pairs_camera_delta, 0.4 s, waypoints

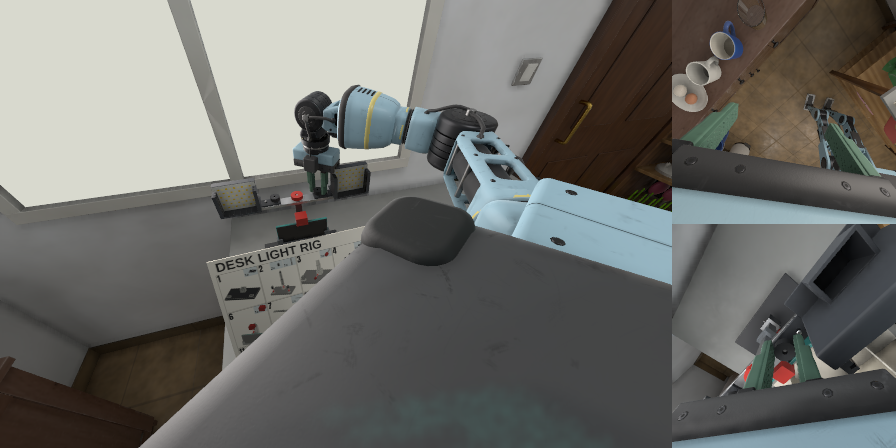R -50 -101 682, -1 72 69, 93 25 -26, 25. L -559 321 -13, 0 73 68, 66 -51 55, 110. Base. Head -49 43. Camera 1440, 0 -73 -68

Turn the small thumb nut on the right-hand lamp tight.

R: position x=-1 y=+2 z=+0 rotation rx=-0.8 ry=+37.1 rz=+35.3 grip=-9 | L: position x=+0 y=+0 z=+0 rotation rx=+0.1 ry=+0.0 rz=+0.0 | base forward=+0 left=+0 turn_left=+0.0 | head pan=+0.1 tilt=+0.0
